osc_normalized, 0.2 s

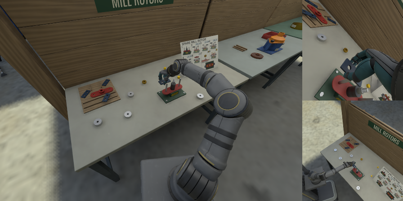R 621 13 166, 5 3 -100, 90 42 6, 29, tips 13 18 104, 18 59 105, 4 60 105. Base. Head -6 49. Camera 18 151 670, 66 -6 -75, -10 -100 0

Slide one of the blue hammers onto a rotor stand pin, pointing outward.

[0.011, -0.012, -0.069, -0.018, 0.050, -0.002, 0.65, 0.000, 0.000, 0.000, 0.000, 0.000, 0.000, 0.000, 0.000, 0.000, 0.000, 0.000, 0.000, 0.000, 0.000]
